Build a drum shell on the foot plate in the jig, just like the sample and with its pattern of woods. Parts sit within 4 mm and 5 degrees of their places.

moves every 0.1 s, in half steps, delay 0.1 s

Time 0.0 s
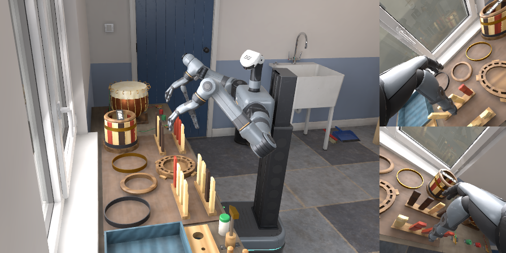C523 R488667731500600501400500494096t517487622i529606624m506607625r482607621e525647817 L499659613501600500600499506096t517513622i529394623m506393625r482393621e588670595

hold
R500498500 L500498500
R500492500e500492500 L500492500e500492500
R500484500e500484500 L500484500e500484500
R500476500e500476500 L500476500e500476500
R501470502e500468500 L501468502e500470500
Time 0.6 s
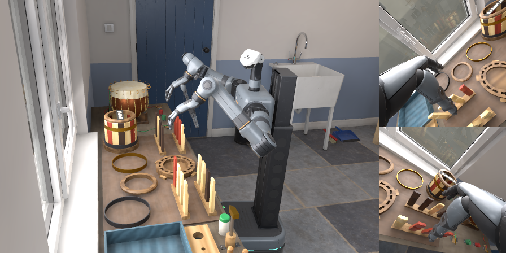C523 R488665731500600501400500494096t517487622i529606624m506607625r482607621e525644817 L499656613501600500600499506096t517513622i529394623m506393625r482393621e587667595

R501462502e500462500 L501462502e500462500
R500456500e500458500 L502456499e500458500
R500450500e499454498 L502450499e500452500
R502448499e499454498 L500448500e498450501
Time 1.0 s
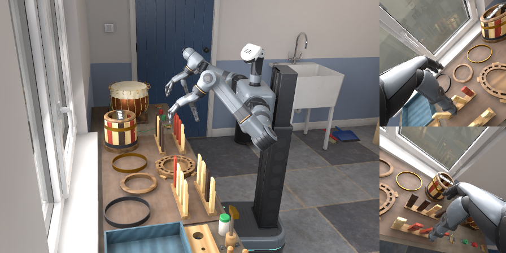C523 R488654731500600501400500494096t517487622i529606624m506607625r482607621e525635817 L499646613501600500600499506096t517513622i529394623m506393625r482393621e587657595

R502452499e499456498 L500452500e500454500
R500458500e500458500 L500458500e500458500
R500460500e501458502 L500460500e500460500
R500460500e501458502 L500460500e500460500
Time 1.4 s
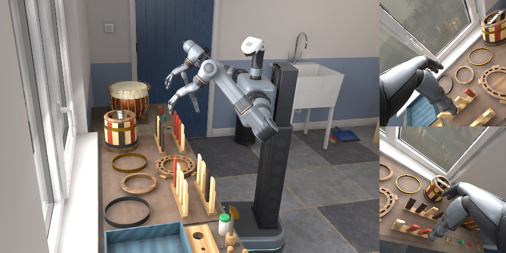C523 R488644731500600501400500494096t517487622i529606624m506607625r482607621e525625816 L499636613501600500600499506096t517513622i529394623m506393625r482393621e587648595

R500458500e500458500 L500458500e500458500
R501456502e500458500 L501456502e500456500
R501454502e500456500 L501456502e500456500
R500456500e500456500 L500456500e500456500
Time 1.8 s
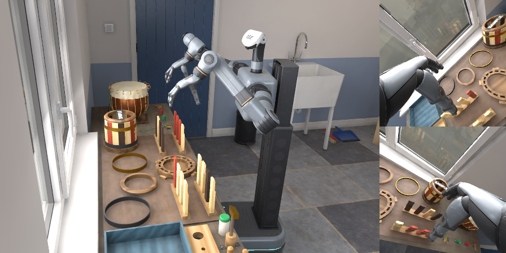C523 R488635731500600501400500494096t517487622i529606624m506607625r482607621e525616816 L499626613501600500600499506096t517513622i529394623m506393625r482393621e587638595

R500458500e500458500 L500458500e500458500
R500460500e500460500 L500460500e500460500
R500462500e500460500 L500462500e500462500
R500458500e500458500 L500458500e500458500
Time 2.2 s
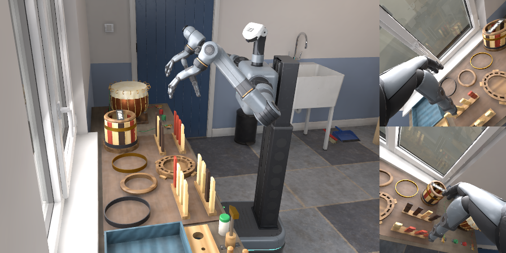C523 R488627731500600501400500494096t517487622i529606624m506607625r482607621e525607816 L499619613501600500600499506096t517513622i529394623m506393625r482393621e587629595

R500460500e500458500 L500458500e500458500
R500458500e500458500 L500456500e500458500
R500460500e500460500 L500460500e500460500
R500458500e500460500 L500460500e500460500
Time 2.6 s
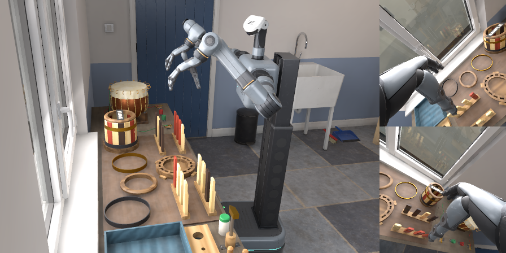C523 R488617731500600501400500494096t517487622i529606624m506607625r482607621e525598816 L499608613501600500600499506096t517513622i529394623m506393625r482393621e587620595

R500460500e500460500 L501460502e500462500
R503460501e500460500 L501460502e500460500
R503460501e500460500 L500460500e502460499
R500460500e500460500 L502460499e500460500
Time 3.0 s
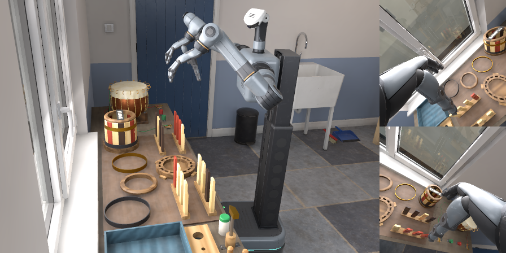C523 R488609731500600501400500494096t517487622i529606624m506607625r482607621e525589816 L499601613501600500600499506096t517513622i529394623m506393625r482393621e587611595

R500460500e500460500 L502460499e500462500
R500460500e500460500 L500460500e500460500
R500460500e500460500 L500460500e500460500
R500460500e500460500 L500460500e500460500
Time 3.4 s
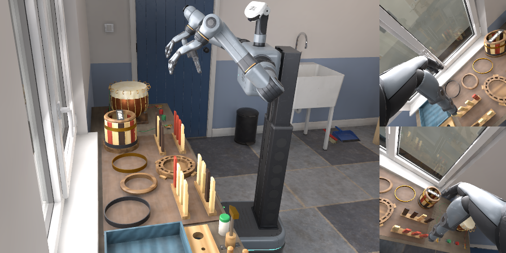C523 R488599731500600501400500494096t517487622i529606624m506607625r482607621e525580816 L499591613501600500600499506096t517513622i529394623m506393625r482393621e587602595

R500460500e500460500 L500460500e500460500
R500460500e500460500 L501460502e500460500
R500464500e501462502 L501464502e500464500
R501470502e501466502 L500470500e502468499
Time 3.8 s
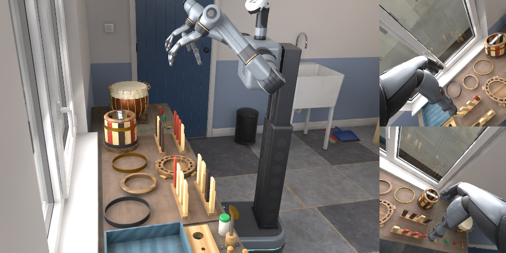C523 R488591731500600501400500494096t517487622i529606624m506607625r482607621e525572816 L499583613501600500600499506096t517513622i529394623m506393625r482393621e587594595

R501478502e501472502 L500478500e503476501
R500484500e501482502 L500484500e500484500
Re500492500 Le500492500
hold
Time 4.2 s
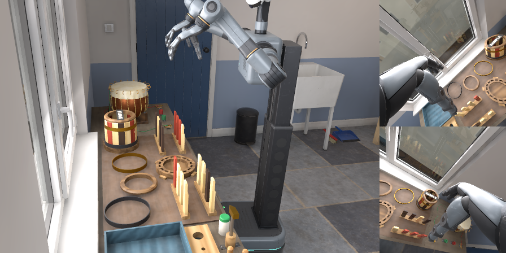C523 R488587731500600501400500494096t517487622i529606624m506607625r482607621e525567817 L499579613501600500600499506096t517513622i529394623m506393625r482393621e588590595

hold
hold
hold
B498500500
B490500500
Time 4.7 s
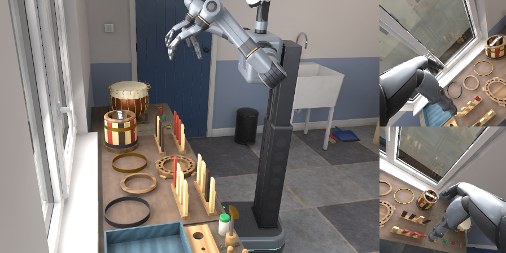C523 R488587731500600501400500494096t517487622i529606624m506607625r482607621e525567817 L499579613501600500600499506096t517513622i529394623m506393625r482393621e588590595

B483500500
B484500500
B492500502
B499500507
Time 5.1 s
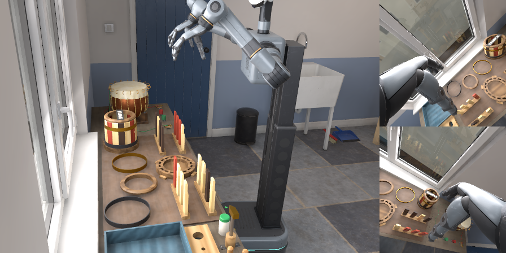C523 R496586731499600501400499493096t517487622i529606623m506607625r482607621e531567817 L507578613501600500600499506096t517513622i529394623m506393625r482393621e594590595

B501500515
B501500524
R494502496 L496502495 B500500533
B500500542
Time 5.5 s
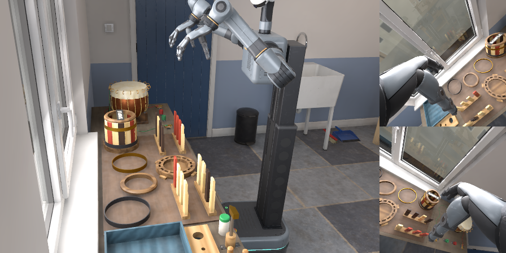C523 R492588724501600501401501487096t517487622i529606623m506607625r482607621e525567811 L510580606502600500599498513096t517513622i529394623m506393625r482393621e602590594

B500500550
B500500556
R497500499 B500500561
R493502499 L494502500 B500500567
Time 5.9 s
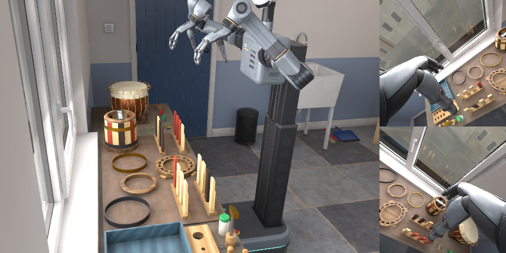C523 R496587707500600501404500473096t517487622i529606623m506607625r482607621e511567795 L531579593501600500596499526096t517513622i529394623m506393625r482393621e623590593

B500500572
L504500498 B500500576
L508498499 B500500580
R506498500 B500500582
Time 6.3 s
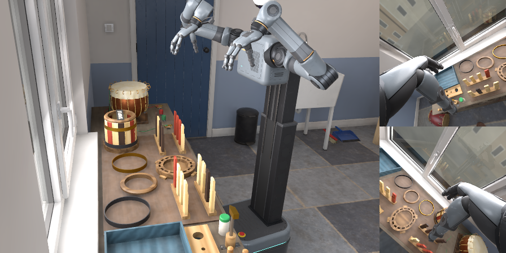C523 R501587681500600501412500453096t517487622i529606623m506607625r482607621e498567770 L560579577501600500588499547096t517513622i529394623m506393625r482393621e652590599

B500500583
B500500583
B500500582
B500500580
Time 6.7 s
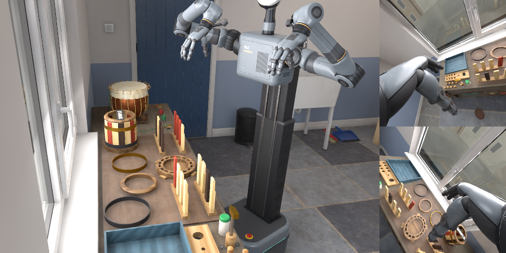C523 R518587651500600501428500430096t517487622i529606623m506607625r482607621e490567740 L603579568501600501572499569096t517513622i529394623m506393625r482393621e682591612

B500500577
B500500574
B500500570
B500500565
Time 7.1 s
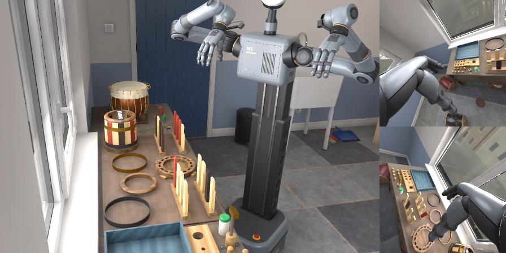C523 R535587633499600501444500417096t517487622i529606623m506607625r482607621e490567711 L635579569501600501557499582096t517513622i529394623m506393625r482393621e706591630

B500500558
B500500551
B500500543
B500500536
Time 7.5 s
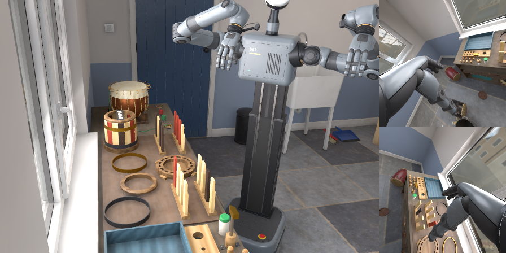C523 R552587621499600500459500409096t517487622i529606623m506607625r482607621e494567691 L661579574501600501542499591096t517513622i529394623m506393625r482393621e720591646

R496500502 L496500500 B500500527
B500500519
R496500502 B500500510
R496500502 L496498500 B503500503
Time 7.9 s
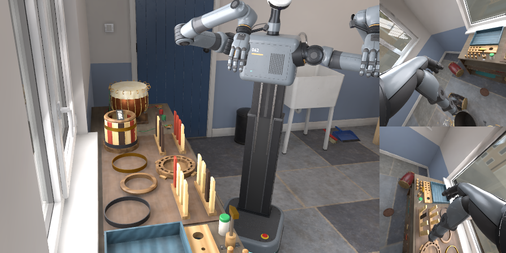C523 R560587616499600500466500406096t517487622i529606623m506607625r482607621e496567684 L672579578500600501535499594096t517513622i529394623m506393625r482393621e724590652

B514500500
B529500499
B540500500
B540500500
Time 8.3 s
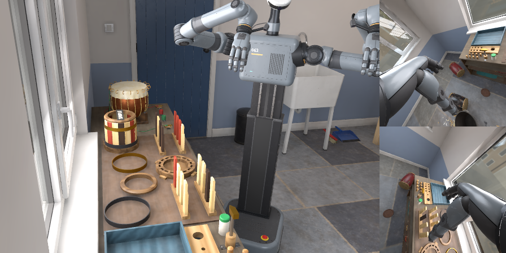C523 R557586611499600499466499406096t517487622i529606623m506607625r482607621e492567674 L670578573500600500535500594096t517513622i529394623m506393625r482393621e721590642

B531500500
B516500499
B504500496
B501500488
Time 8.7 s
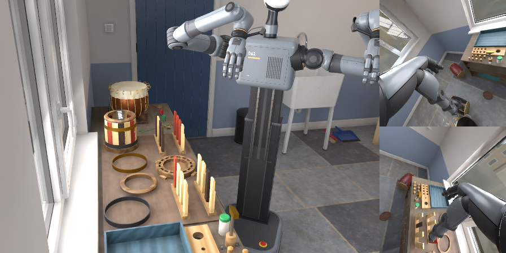C523 R551588594500600502465502406096t517487622i529606623m506607625r482607621e489567667 L663580555501600502535497594096t517513622i529394623m506393625r482393621e717591634

B503500477
R502494516 B504500466
L488502488 B506500457
R482514473 B509500449
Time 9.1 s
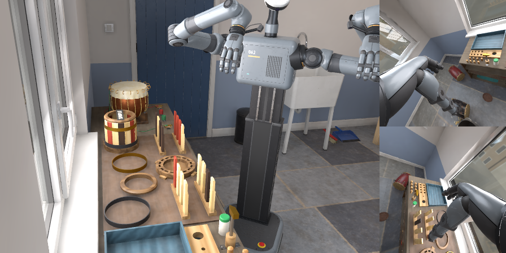C523 R544586605499600499457499410096t517487622i529606623m506607625r482607621e485567676 L652578557500600500543500590096t517513622i529394623m506393625r482393621e710590623

B512500442
B512499435
R504494514 B512499429
L504492520 B512499425
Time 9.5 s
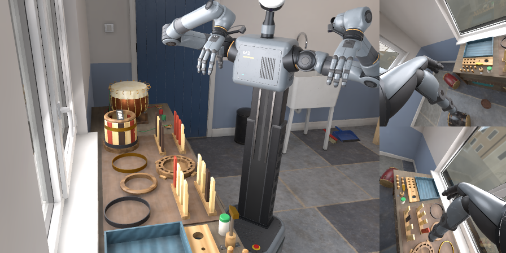C523 R523588609500600501443501418096t517487622i529606623m506607625r482607621e479567696 L622580543501600501557498582096t517513622i529394623m506393625r482393621e690590600

B513499422
L496502495 B514499419
B514499419
R496502495 B514499420
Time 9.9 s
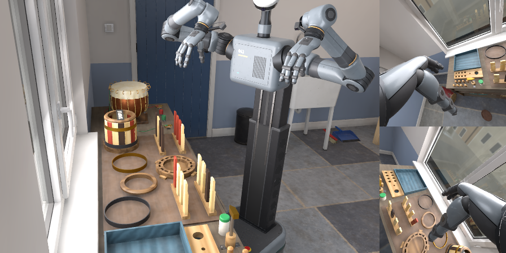C523 R501587628499600500425500434096t517487622i529606623m506607625r482607621e478567721 L582579541501600500575499566096t517513622i529394623m506393625r482393621e659590578

B514499421
B513499424
B512499429
B511499435
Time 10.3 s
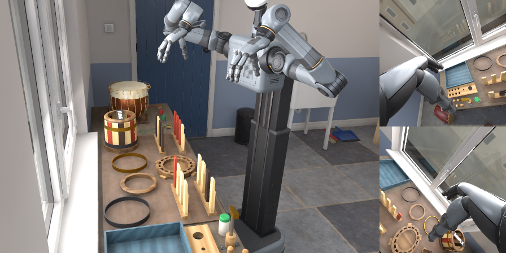C523 R483587650500600501412500453096t517487622i529606623m506607625r482607621e482567746 L541579546501600500588499547096t517513622i529394623m506393625r482393621e626589565

B510499442
B509499450
R503500497 L504500498 B507499459
B506499468
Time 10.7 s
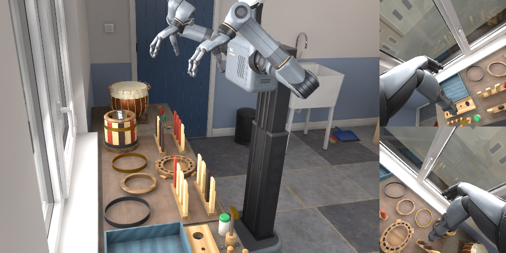C523 R473587669500600501405500470096t517487622i529606623m506607625r482607621e488567762 L511579557501600500595499530096t517513622i529394623m506393625r482393621e602590560

B504500477
L506500500 B502500487
R503498497 L505500496
L505500496
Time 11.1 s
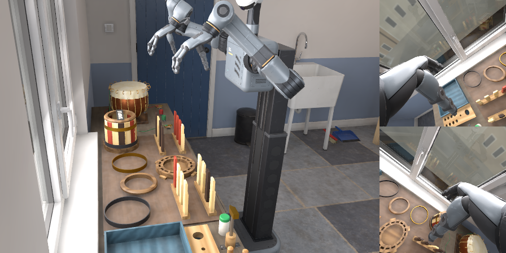C523 R471587675500600501403500474096t517487622i529606623m506607625r482607621e490567766 L504579561501600500597499525096t517513622i529394623m506393625r482393621e595590560

hold
hold
hold
hold
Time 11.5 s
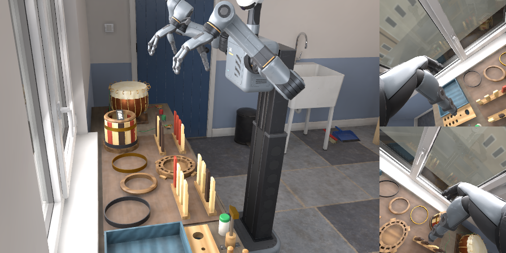C523 R471587674500600501403500474096t517487622i529606623m506607625r482607621e490567765 L505579560501600500597499526096t517513622i529394623m506393625r482393621e595590560

hold
hold
hold
hold
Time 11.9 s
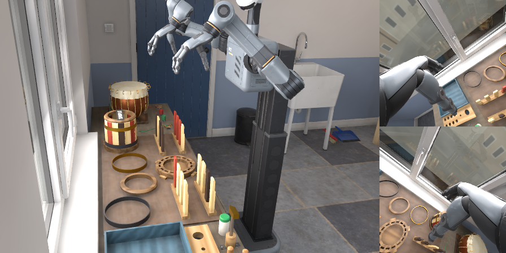C523 R471587674500600501403500474096t517487622i529606623m506607625r482607621e490567765 L505579560501600500597499525096t517513622i529394623m506393625r482393621e595590560

Lr500505501
Lr502527499
Lr505559478
Lr504558453
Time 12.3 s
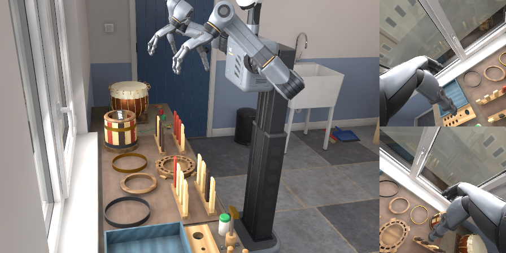C523 R471587674500600501403500474096t517487622i529606623m506607625r482607621e490567765 L505579560501600500597499525096t517513622i529394623m506393625r485427618e595590560

Lr502533450
hold
Lr500500490
Lr500500497
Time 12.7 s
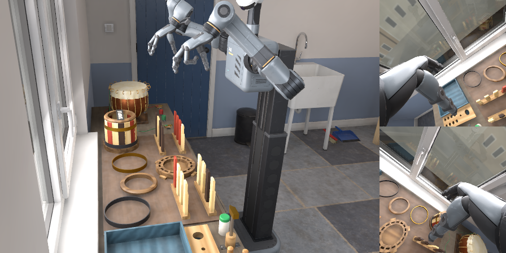C523 R471587674500600501403500474096t517487622i529606623m506607625r482607621e490567766 L505579560501600500597499525096t517513622i529394623m506393625r487460569e595590560

Lr500500498
Rr500495501
Rr502473499
Rr505441478
Rr504442453
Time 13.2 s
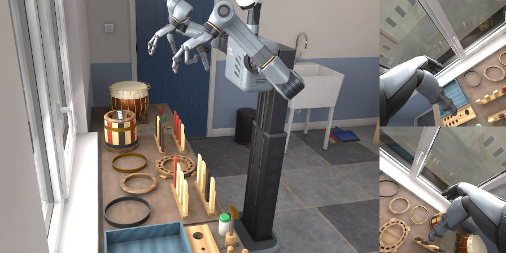C523 R471587674500600501403500474096t517487622i529606623m506607625r486558610e490567766 L505579560501600500597499525096t517513622i529394623m506393625r487460567e595590560

Rr502467449
Rr500493472
Rr500499491
Rr500500496
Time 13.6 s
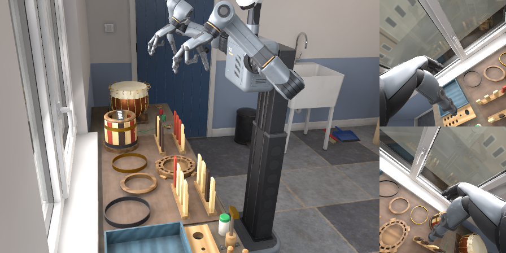C523 R471587674500600501403500474096t517487622i529606623m506607625r487540570e490567766 L505579560501600500597499525096t517513622i529394623m506393625r487460567e595590560

hold
R505502496497500497500
R512508488492498490500
R523514477485496485500
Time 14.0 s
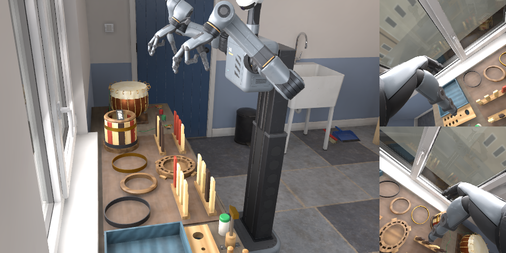C523 R473588673503600498404502474096t517487622i529606623m506607625r487540567e490568765 L505579560501600500597499525096t517513622i529394623m506393625r487460567e595590560

R532518467477496477500e496522502
R543520458471498467500e497524503
R556516453465498458500e496536500
R567508446457500449500e496550506
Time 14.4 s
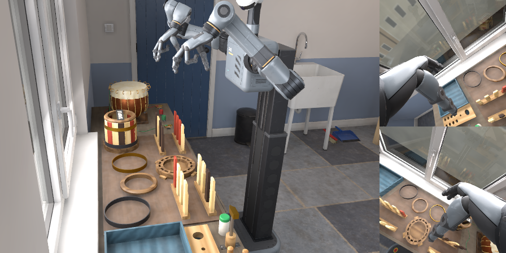C523 R483592664526594478407519469096t517487622i529606623m506607625r487540567e489574766 L505579560501600500597499525096t517513622i529394623m506393625r487460567e595590560

R572494444452504437500e498552505
R575476447450508426500e500560506
R571456451447514414500e504572509
R559432458444518402500e509576511
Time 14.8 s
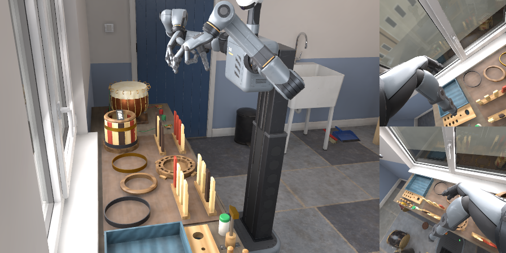C523 R502583649568545443428557460096t517487622i529606623m506607625r487540567e489587767 L505579560501600500597499525096t517513622i529394623m506393625r487460567e595590560

R533408471445524389500e515578515
R499394487447526377500e521582515
R457390505451530371500e527578517
R418394521455534371500e529570518
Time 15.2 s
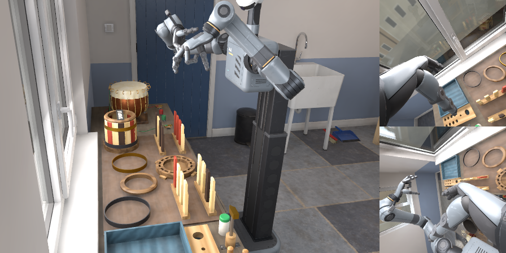C523 R501561646561468428477580445096t517487622i529606623m506607625r487540567e493603770 L505579560501600500597499525096t517513622i529394623m506393625r487460567e595590560

R388408538456536369500e533560523
R364434554457532364500
R344468573457530360500
R335504588454526359500
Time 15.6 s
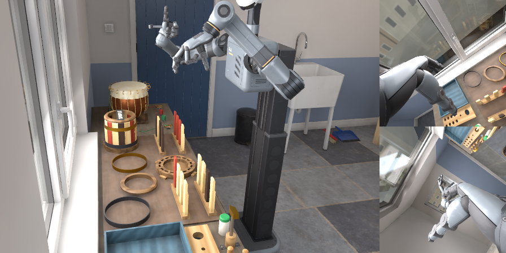C523 R465544660470423444537545419096t517487622i529606623m506607625r487540567e500615774 L505579560501600500597499525096t517513622i529394623m506393625r487460567e595590560

R332544600451524356500
R339584608447524357500
R360620612446526360500
R388638616445530373500
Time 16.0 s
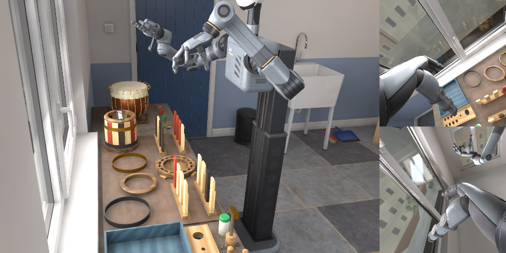C523 R429566684405479476529469410096t517487622i529606623m506607625r487540567e511625780 L505579560501600500597499525096t517513622i529394623m506393625r487460567e595590560

R419640622448538391500
R440642633457546407500e562554503
R461646635468550418500e561552496
R484650632475550424500e559546495
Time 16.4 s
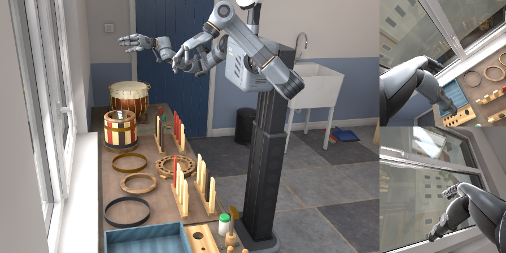C523 R418600713410542505469443424096t517487622i529606623m506607625r487540567e524635782 L505579560501600500597499525096t517513622i529394623m506393625r487460567e595590560

R506648625477548429500e559540495
R522646616481544432500e556534494
R535640605487540436500e550528495
R547634593493536440500e545524494
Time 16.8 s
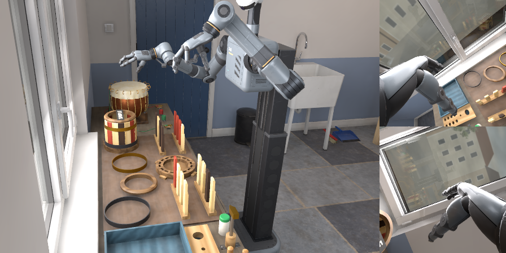C523 R423628735440578518428457445096t517487622i529606623m506607625r487540567e536643781 L505579560501600500597499525096t517513622i529394623m506393625r487460567e595590560

R555620581495532446500e543520493
R556602568495528452500e536516494
R555584555497524460500e530514494
R551568544497518467500e526510496
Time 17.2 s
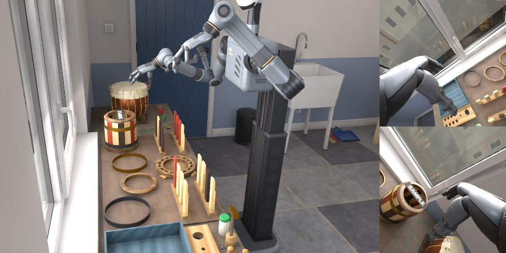C523 R437654752478595524407488465096t517487622i529606623m506607625r487540567e545646780 L505579560501600500597499525096t517513622i529394623m506393625r487460567e595590560

R542550533497514473500e518506497
R531534522498510479500e512504497
R519518514499506487500
R509506505
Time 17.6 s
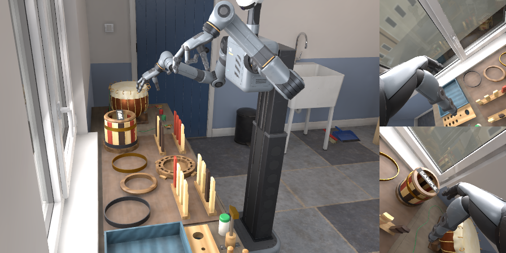C523 R443661756492597523404499471096t517487622i529606623m506607625r487540567e548647779 L505579560501600500597499525096t517513622i529394623m506393625r487460567e595590560

hold
hold
R507514501t500502501i500499501m500498500 L487516505501498497500t500498501i500501501m500502500
R517530504500502500500t500507502i499493501m500493500 L466536512500494496500t500493502i499507501m500507500
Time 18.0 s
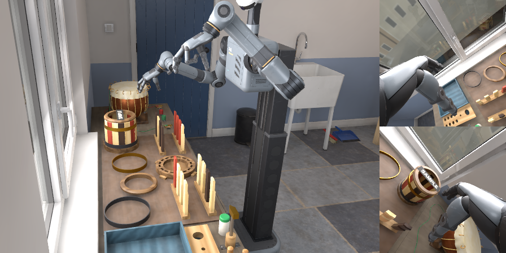C523 R444662756492597523404499471096t517488622i529605624m506607625r487540567e549648779 L504580561502600500597498526096t517512622i529395624m506393625r487460567e595590560

R531554507500504500500t500511502i499489501m500488500 L438564522501490493500t500489502i499511501m500512500
R541572511502506499500t500510501i499486501m500488500 L416588528504486490500t500489501i499514501m500512500e471470497
R541582511501506497500t500512500i499488500m500488500 L404600529506484489500t500488500i499512500m500512500e427512496
R534582510499504498500t500510500i499489500m500488500 L398600531507484491500t500490500i499511500m500512500e402546499
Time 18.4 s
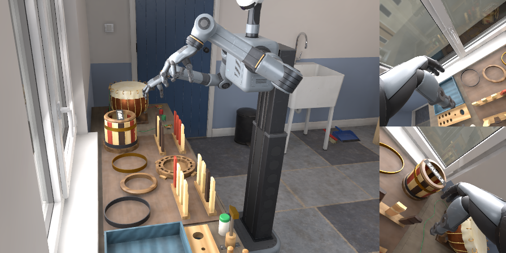C523 R453678758494597524403500475069t517503624i527588625m506590625r487540567e561650778 L486600567511599504593489536069t517497624i527412625m506410625r487460567e587586559

R521580504t500510500i499490500m500488500 L395602533507484491500t500490500i499510500m500512500e395554509
R512578502500502500500t500511500i499489500m500488500 L395606535506484489500t500489500i499511500m500512500
R505562502t500510500i499489500m500488500 L410612533504486490500t500490500i499511500m500512500
R503542503t500509500i499488500m500488500 L430616525504490494500t500491500i499512500m500512500
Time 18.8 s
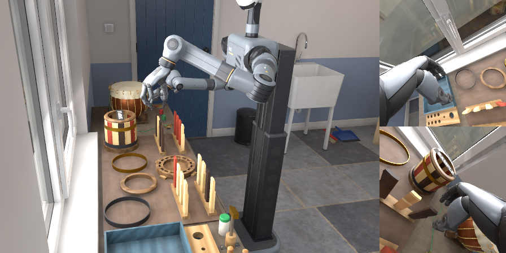C523 R455692759495597524403500476046t517514624i526576625m506577625r487540567e568651775 L467620573518598509587480544046t517486624i526424625m506424625r487460567e565597563

R503522501t500509500i499494500m500495500 L459616515501494497500t500491500i499506500m500507500e471562523
Rt500506500i500498500m500498500 L483618507500496500500t500490500i499506500m500505500e496558517
Rt500507499i500494499m500495499r500500499 L496618502t500495499i500505499m500504499
Rt500501500i500498500m500499500r500500501 L501618497t500499500i500502500m500501500
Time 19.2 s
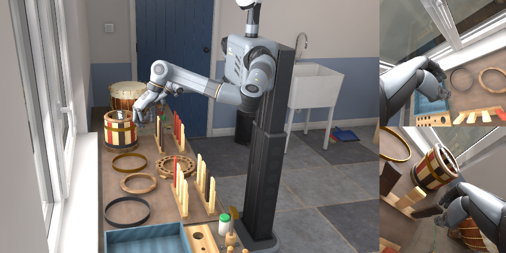C523 R456695759494597524403500476027t517524624i525567625m506568624r487540566e568651774 L462649575519598510586478547025t517475624i525434625m506433624r487460567e562609567

Rt500503499i500498499m500499499r500500501 L499616498t500499500i500501500
Rt501513497i500495498m500495498r500500498 L498616501t501487497i500506498m500505498r500500498
Rt500502500i500501500m500499500r500500499 L500616500t500498500i500500499m500501500r500500501
Rm500501501r500500501 L502616499t499501500i500498500r500500501
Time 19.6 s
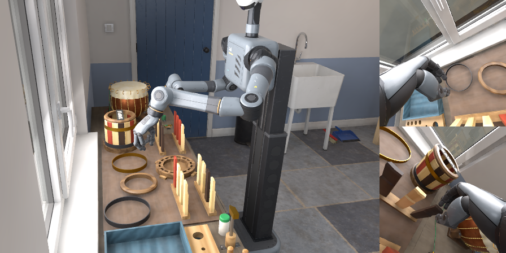C523 R455695759494597523403500476017t518531622i525564623m506566623r487540565e568651774 L461671575519598510586478547016t518469622i525437623m506435623r487460566e564619570

Rr500500501 L502616499r500500501
L500616500e495536524
L500616500e489534526
L500614500e487536531
